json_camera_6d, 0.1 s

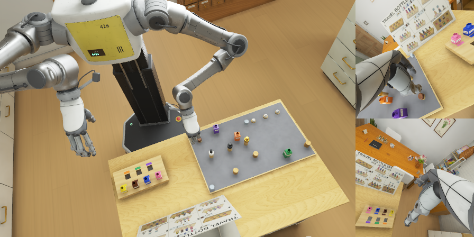R -278 55 833, 13 50 86, 5 86 -50, 104, tips 9 -10 133, 25 112 135, 7 113 135, -11 113 131. L 66 93 1250, 13 50 86, -30 -81 51, 22, tips 14 -25 134, 16 -78 136, 7 -47 80, -11 -44 71. Base. Camera 1253, -13 -50 -86
{"right": {"position": [-0.278, 0.055, 0.833], "rotation": [0.990, -0.112, -0.085, 0.054, 0.862, -0.505], "gripper": 0.104, "thumb": [0.009, -0.010, 0.133], "index": [0.025, 0.112, 0.135], "middle": [0.007, 0.113, 0.135], "ring": [-0.011, 0.113, 0.131]}, "left": {"position": [0.066, 0.093, 1.250], "rotation": [-0.945, 0.323, -0.044, -0.299, -0.805, 0.512], "gripper": 0.022, "thumb": [0.014, -0.025, 0.134], "index": [0.016, -0.078, 0.136], "middle": [0.007, -0.047, 0.080], "ring": [-0.011, -0.044, 0.071]}, "base": [0.000, 0.000, 0.000]}

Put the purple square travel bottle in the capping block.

{"right": {"position": [-0.278, 0.055, 0.833], "rotation": [0.990, -0.111, -0.085, 0.054, 0.862, -0.504], "gripper": 0.104, "thumb": [0.009, -0.010, 0.133], "index": [0.025, 0.112, 0.135], "middle": [0.007, 0.113, 0.135], "ring": [-0.011, 0.113, 0.131]}, "left": {"position": [0.114, 0.062, 1.261], "rotation": [-0.945, 0.323, -0.044, -0.299, -0.806, 0.511], "gripper": 0.021, "thumb": [0.014, -0.025, 0.134], "index": [0.016, -0.078, 0.136], "middle": [0.007, -0.047, 0.080], "ring": [-0.011, -0.044, 0.071]}, "base": [0.000, 0.000, 0.000]}
